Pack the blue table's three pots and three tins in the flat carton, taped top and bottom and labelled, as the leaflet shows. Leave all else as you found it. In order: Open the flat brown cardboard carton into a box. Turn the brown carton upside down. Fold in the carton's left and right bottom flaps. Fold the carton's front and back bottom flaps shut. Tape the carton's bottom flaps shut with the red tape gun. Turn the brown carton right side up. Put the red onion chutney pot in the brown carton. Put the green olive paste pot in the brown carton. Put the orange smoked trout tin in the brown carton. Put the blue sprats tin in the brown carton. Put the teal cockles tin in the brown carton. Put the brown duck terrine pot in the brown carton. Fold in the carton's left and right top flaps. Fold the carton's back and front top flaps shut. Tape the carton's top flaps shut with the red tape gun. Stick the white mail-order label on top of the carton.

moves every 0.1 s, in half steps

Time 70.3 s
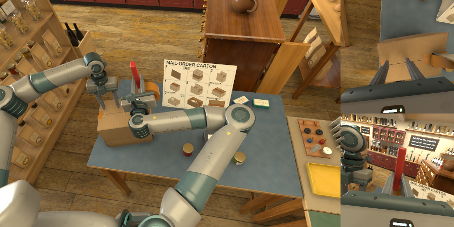C555 R455651405486508599599491514022e548639339 L415696400501600491599500514060e345633356

R407506483506500463500e394468564 L448448573
R397512481508500457500e371464565 L464460567
R388518480507500454500e361468563 L476470561
R387524481506498456500e359472552 L482476555
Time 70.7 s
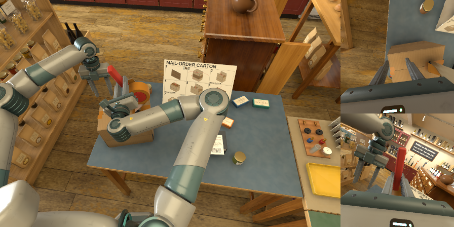C555 R438652402488506599592464513022e527632350 L408688413502600491599500514060e350630356

R385532480506498456500e354482544 L491484545
R382540478506500456500e346488538 L503494531
R373550477507500454500e334496530 L513502521
R369556476507500454500e330506520 L519508515
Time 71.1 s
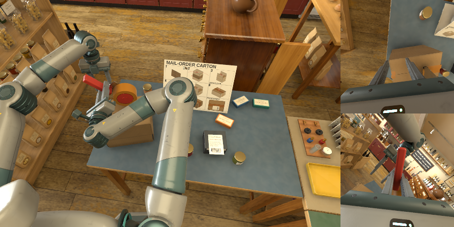C555 R417658399490505599576436511022e499627358 L408687420501600491599500514060e357630357

R382552478505498460500e352512508 L517508511
R406542482503498471500e388512501 L514508507
R445526489e438512499 L509504504
R477512494499500497500
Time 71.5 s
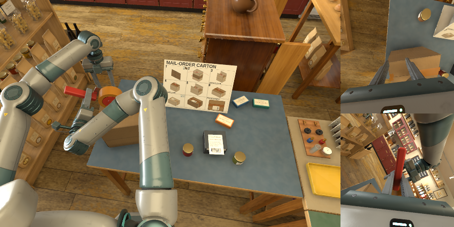C555 R399665397491504600558419508022e476627359 L410689422501600491599500514060e362631357

hold
R502500497
hold
R497502498 L503500495
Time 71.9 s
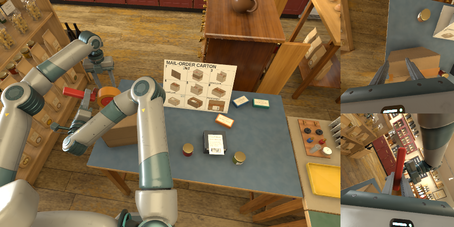C555 R398666396491504600557419508022e474627358 L410689422501600491599500514060e363631357

R475508495499500502500 L513504492
R445516489501500496500 L526512486
R415524483501500491500e412524491 L540518481
R399528482502500489500e399522485 L546524478
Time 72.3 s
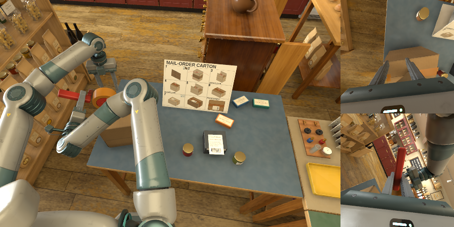C555 R390668395492503600552415507022e465629358 L415691420501600491599500514060e364632357

R397524481500498493500e404524481 L551528472
R401518482499498497500e413526479 L552534465
R407512483499498502500e422526479 L556540460
R412508484499500504500e426526477 L554546459
